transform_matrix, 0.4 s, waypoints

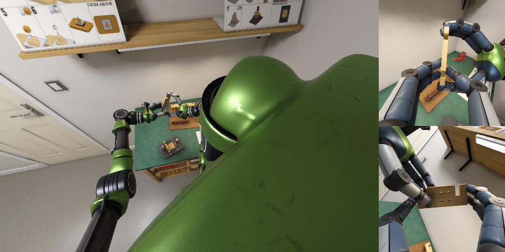R 495 -401 1221, 98 13 11, 0 -65 76, 91, tips 0 -55 145, 12 53 146, -12 53 147. L 503 -379 1201, -4 -97 -23, -100 4 3, 6, tips 0 14 145, 12 -9 147, -12 -8 147. Base. Head -54 57. Camera 75 -59 1786, 32 -43 -84, -81 -59 0
right matrix: -0.174 0.001 0.985 0.495 0.751 -0.647 0.133 -0.401 0.637 0.762 0.112 1.221; gripper: 0.091; thumb: 0.000 -0.055 0.145; index: 0.012 0.053 0.146; middle: -0.012 0.053 0.147
left matrix: 0.019 -0.999 -0.044 0.503 -0.230 0.038 -0.972 -0.379 0.973 0.029 -0.229 1.201; gripper: 0.006; thumb: 0.000 0.014 0.145; index: 0.012 -0.009 0.147; middle: -0.012 -0.008 0.147
base: 0.000 0.000 0.000
head: -0.936 1.003

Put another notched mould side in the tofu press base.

right matrix: -0.174 0.001 0.985 0.495 0.751 -0.647 0.133 -0.401 0.637 0.763 0.112 1.221; gripper: 0.099; thumb: 0.000 -0.060 0.145; index: 0.012 0.058 0.147; middle: -0.012 0.058 0.147
left gripper: 0.000; thumb: 0.000 0.001 0.140; index: 0.012 0.001 0.142; middle: -0.012 0.001 0.142
